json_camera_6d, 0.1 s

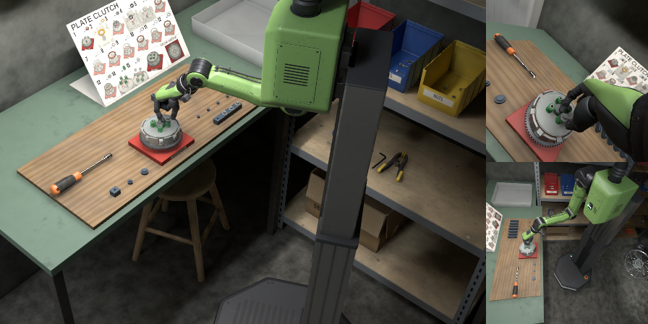R -232 -138 2087, -4 72 69, -91 -31 28, 0, tips 2 37 124, 28 58 125, 7 44 75, -10 41 68. Base. Camera 2317, 4 -73 -69
{"arm": {"position": [-0.232, -0.138, 2.087], "rotation": [-0.417, 0.616, -0.668, -0.908, -0.312, 0.280], "gripper": 0.000, "thumb": [0.002, 0.037, 0.124], "index": [0.028, 0.058, 0.125], "middle": [0.007, 0.044, 0.075], "ring": [-0.010, 0.041, 0.068]}, "base": [0.000, 0.000, 0.000]}

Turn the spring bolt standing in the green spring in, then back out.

{"arm": {"position": [-0.232, -0.138, 2.087], "rotation": [-0.418, 0.616, -0.668, -0.908, -0.312, 0.280], "gripper": 0.005, "thumb": [0.003, 0.031, 0.124], "index": [0.027, 0.063, 0.124], "middle": [0.007, 0.044, 0.075], "ring": [-0.010, 0.041, 0.067]}, "base": [0.000, 0.000, 0.000]}
